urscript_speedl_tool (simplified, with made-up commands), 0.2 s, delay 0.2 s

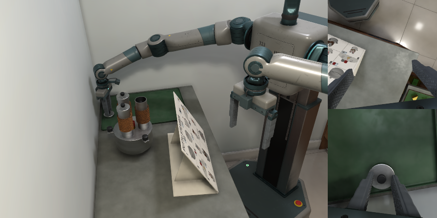R -379 1010 1434, 0 100 0, -19 0 -98, 38. L 243 651 761, 0 100 0, 58 0 -82, 128. Base. Camera 1050, -3 58 82, 100 5 0

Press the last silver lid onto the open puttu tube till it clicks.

right: speedl(in_tool([0.000, 0.000, 0.000, 0.00, 0.00, 0.00]), a=5)
right: rq_move(179)
left: speedl(in_tool([0.000, 0.000, 0.000, 0.00, 0.00, 0.00]), a=5)
left: rq_move(0)
set_base([0.000, 0.000, 0.00])
